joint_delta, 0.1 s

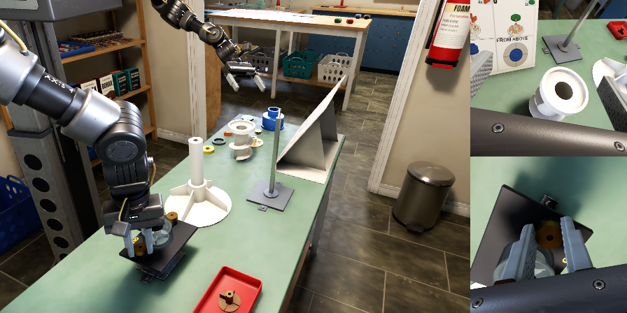R joints 54 56 -100 88 -49 -18 2, 396 -443 845, 0 0 -100, -91 -42 0, 26. L joints 23 50 -48 90 -23 11 -128, 550 246 985, 53 -74 -41, -76 -63 17, 110. Torso joints 940. Base. Camera 649 -891 1356, -11 86 -51, 99 14 2

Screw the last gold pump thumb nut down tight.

R461504563497476487771489 L500500500499500501500500 B500500500
